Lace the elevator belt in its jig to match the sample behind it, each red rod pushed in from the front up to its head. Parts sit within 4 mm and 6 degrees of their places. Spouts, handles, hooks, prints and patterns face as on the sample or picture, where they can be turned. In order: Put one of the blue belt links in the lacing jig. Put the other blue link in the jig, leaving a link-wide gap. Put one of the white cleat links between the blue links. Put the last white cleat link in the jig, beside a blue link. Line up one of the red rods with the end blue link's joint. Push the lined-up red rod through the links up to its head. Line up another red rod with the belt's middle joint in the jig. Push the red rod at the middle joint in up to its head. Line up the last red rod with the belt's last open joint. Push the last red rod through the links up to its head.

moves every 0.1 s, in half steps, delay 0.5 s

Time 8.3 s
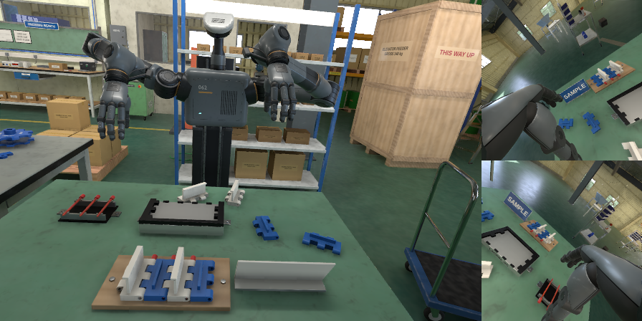C521 R418553439501600501519501402096t517487622i529606624m506607625r482607621e356499535 L526531439500600499482501598096t517513622i529394623m506393625r482393621e585523516

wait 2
Lr501511501
Lr504542495
Lr505563468
Lr504551450
Lr501524457
hold
Lr500501493
Lr500499495
hold
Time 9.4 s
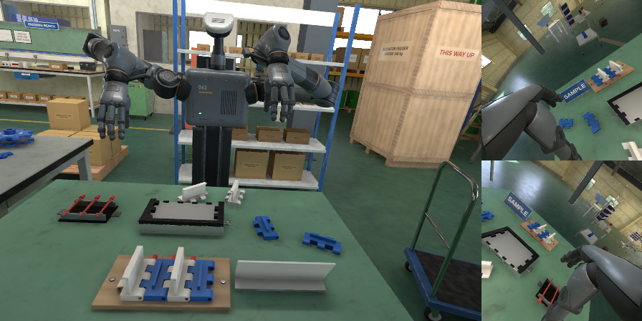C521 R418553439501600501519501402096t517487622i529606624m506607625r482607621e356499535 L526531439500600499482501598096t517513622i529394623m506393625r486437614e585523516

Rr501490501
Rr504458495
Rr505437468
Rr504449449
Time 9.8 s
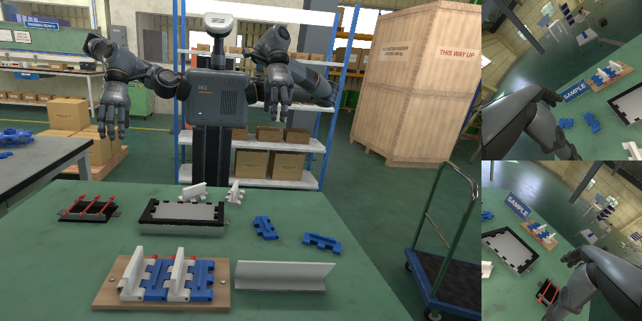C521 R418553439501600501519501402096t517487622i529606624m506607625r482607621e356499535 L526531439500600499482501598096t517513622i529394623m506393625r487461571e585523516

Rr501477454
hold
hold
Rr500500497
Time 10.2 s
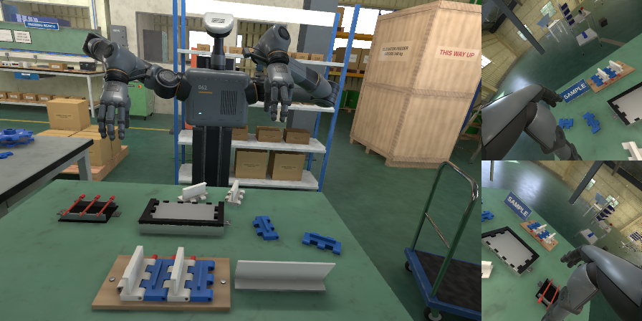C521 R418553439501600501519501402096t517487622i529606624m506607625r484590622e356499535 L526531439500600499482501598096t517513622i529394623m506393625r487460567e585523516

B501500505
B503500517
B507500534
R506500498 L504502499 B510500550
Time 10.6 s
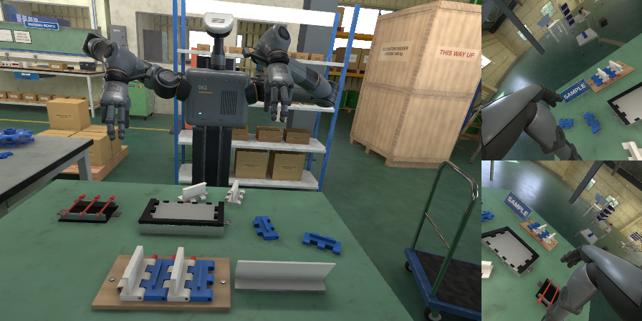C521 R418553439500600501519501402096t517487622i529606624m506607625r487540569e356499535 L526531439500600499482501598096t517513622i529394623m506393625r487460567e585523516

L509502498 B513501561
B514501568
B514501570
B514501568
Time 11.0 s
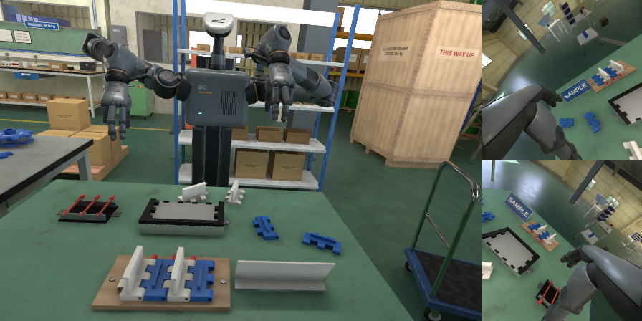C521 R420553437501600501520500402096t517487622i529606624m506607625r487540566e357498532 L527531440500600499481501598096t517513622i529394623m506393625r487460567e586523517

B513501563
R500500500 B511501553
B508501539
B505500523
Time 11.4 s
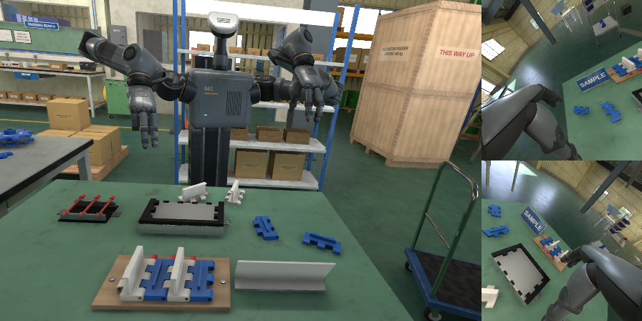C521 R446553425500600501536501407096t517487622i529606624m506607625r487540566e367499508 L552531446500600499464501593096t517513622i529394623m506393625r487460567e596523532

R494498502 L494498499
R491498502 L492498499
hold
hold
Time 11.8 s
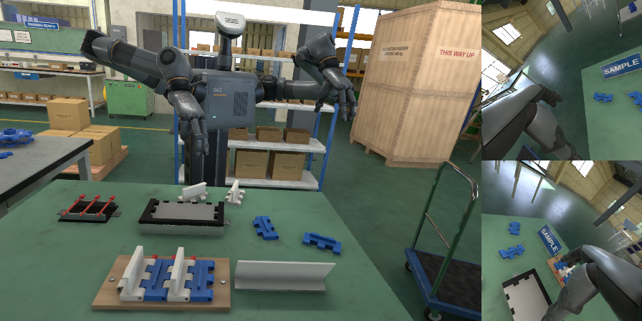C521 R476553418500600501553501415096t517487622i529606623m506607625r487540566e384499484 L576531458500600499447501585096t517513622i529394623m506393625r487460567e603523551

hold
hold
hold
hold
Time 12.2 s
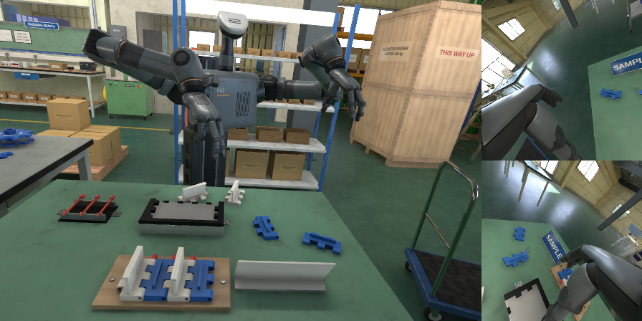C521 R483553417500600501557501418096t517487622i529606623m506607625r487540566e388499479 L581531461500600499444501583096t517513622i529394623m506393625r487460567e604523555

R509504498500504500500t500504501i500497501m500496500
R526512495500508500500t500509502i499491501m500491500
R550526490500514500500t500510501i499489501m500488500
R568534485500522500500t500512501i499488500m500488500
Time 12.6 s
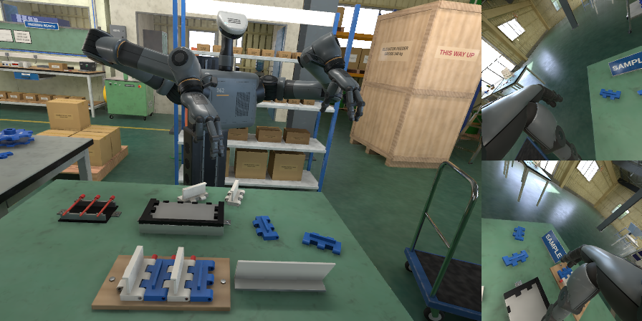C521 R482553417500600501557501418096t517487622i529606623m506607625r487540566e387499480 L581531461500600499444501583096t517513622i529394623m506393625r487460567e604523555

R583542481499528498500t500512500i499489500m500488500
R591546482497530500500t500511500i499489500m500488500
R595546484497532500500t500512500i499489500m500488500e606590422
R597546486497532500500t500512500i499489500m500488500e615566437
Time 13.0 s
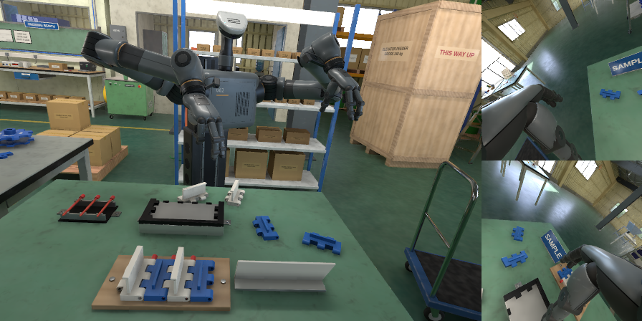C521 R485554417500600501554501416095t517491623i529602625m506603625r487540566e388502476 L580531461500600499444501583096t517513622i529394623m506393625r487460567e604523555

R597546486497530500500t500511500i499488500m500488500
R594548483497530500500t500509500i499488500m500488500
R593548481497530500500t500509500i499494500m500495500
R591548482497530500500t500501500m500499500 L499500498
